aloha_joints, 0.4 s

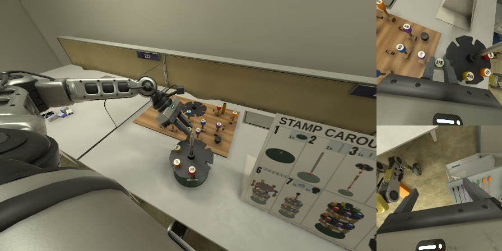R joints 105 33 65 108 72 102 34, 57 -572 282, 0 0 -100, 0 -100 0, 110. L joints 61 78 -73 115 -66 51 -54, 397 219 125, 16 -66 -73, -97 -24 0, 22. Torso joints 352. Base. Head 31 45. Camera 110 43 478, 61 37 -70, 52 -85 0
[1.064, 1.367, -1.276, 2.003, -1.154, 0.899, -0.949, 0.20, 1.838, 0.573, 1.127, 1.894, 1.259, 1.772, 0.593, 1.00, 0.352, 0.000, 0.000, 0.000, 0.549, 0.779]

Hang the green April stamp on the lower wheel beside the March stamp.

[1.050, 1.369, -1.284, 2.039, -1.171, 0.880, -0.939, 0.00, 1.838, 0.573, 1.127, 1.894, 1.259, 1.772, 0.593, 1.00, 0.352, 0.000, 0.000, 0.000, 0.547, 0.779]
